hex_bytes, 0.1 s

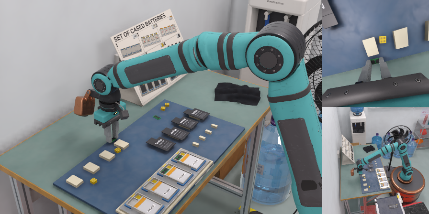R -167 831 1136, 0 100 0, -61 0 -79, 22. Camera 863, 0 53 85, 100 0 0

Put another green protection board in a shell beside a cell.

897846795800800800D50
